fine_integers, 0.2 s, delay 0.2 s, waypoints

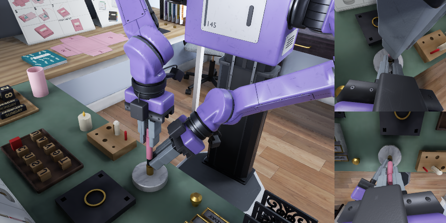R 555 44 130, 0 0 -100, 12 -99 0, 15. L 545 54 59, 57 -48 -67, -64 -77 0, 11. Base. Camera 925 370 528, -67 -50 -55, -61 79 3
55538,4418,13005,31345,1894,8,1477,54520,5403,5863,24798,-9004,11036,1138,0,0,0

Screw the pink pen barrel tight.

55658,4415,13055,29330,-11300,-2,1216,54572,5428,5829,24803,-8980,11047,0,-6,1,-3
